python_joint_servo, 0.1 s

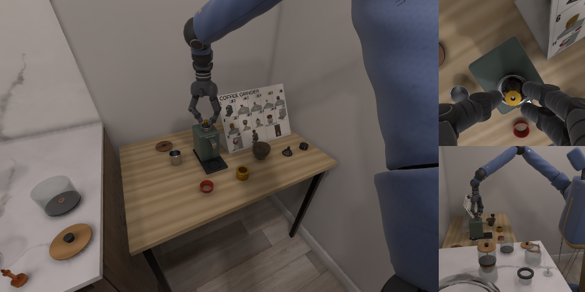R joints 132 17 -146 91 -49 39 -85, 865 -190 222, 0 0 -100, -46 -89 0, 25, tips 0 -24 177, 15 23 178, -15 23 178. Torso joints 565. Base. Head -17 37. Camera 140 -30 635, 76 -24 -61, -30 -96 0
arm.servo_j([2.312, 0.303, -2.549, 1.583, -0.853, 0.688, -1.478])
arm.gripper.move(0.025)
arm.move_thumb(0.000, -0.024, 0.177)
arm.move_index(0.015, 0.023, 0.178)
arm.move_middle(-0.015, 0.023, 0.178)
torso.move(0.565)
base.move(0.000, 0.000, 0.000)
head.move(-0.301, 0.645)

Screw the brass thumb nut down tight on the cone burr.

arm.servo_j([2.315, 0.300, -2.557, 1.584, -0.844, 0.693, -1.890])
arm.gripper.move(0.024)
arm.move_index(0.015, 0.022, 0.178)
arm.move_middle(-0.015, 0.023, 0.179)
head.move(-0.299, 0.646)
